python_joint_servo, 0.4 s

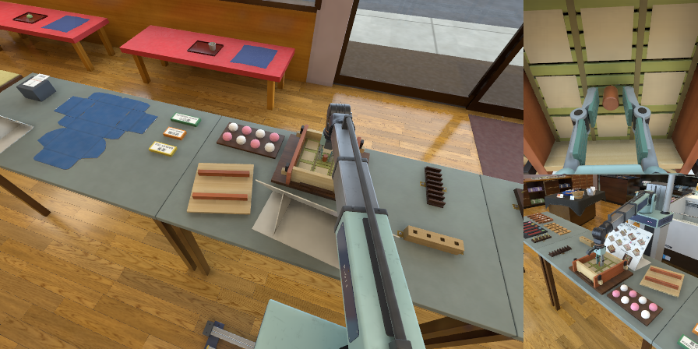R joints -13 84 152 151 0 -84 14, 787 176 80, 0 0 -100, -1 -100 0, 31. Torso joints 704. Base. Camera 25 195 886, 57 20 -79, 33 -94 0
arm.servo_j([-0.235, 1.458, 0.152, 0.151, -0.001, -1.459, 0.243])
arm.gripper.move(0.031)
torso.move(0.704)
base.move(0.000, 0.000, 0.000)

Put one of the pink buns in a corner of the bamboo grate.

arm.servo_j([-0.235, 1.523, 0.150, 0.149, -0.001, -1.524, 0.243])
